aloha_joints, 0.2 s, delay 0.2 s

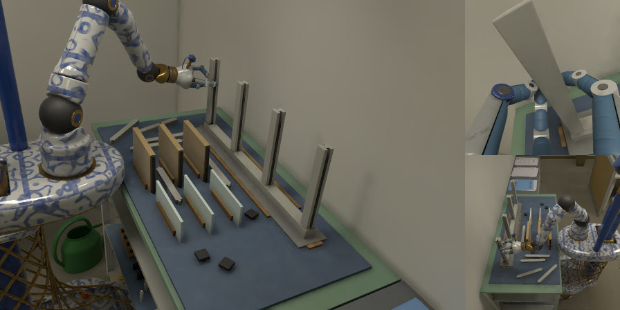R joints -43 31 -7 118 47 -52 125, 626 237 227, 98 -2 -22, -18 -59 -79, 14, tips 0 -6 145, 26 19 146, -6 1 145. Torso joints 584. Base. Camera -43 -1129 818, 43 74 -51, 89 -46 9
[-0.750, 0.549, -0.126, 2.067, 0.824, -0.916, 2.174, 0.10, 0.000, -0.006, 0.145, 0.026, 0.019, 0.146, -0.006, 0.001, 0.145, 0.584, 0.000, 0.000, 0.000]

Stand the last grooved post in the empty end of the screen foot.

[-0.747, 0.573, -0.122, 2.069, 0.812, -0.933, 2.195, 0.20, 0.000, 0.022, 0.124, -0.011, -0.007, 0.120, 0.028, -0.016, 0.111, 0.584, 0.000, 0.000, 0.000]
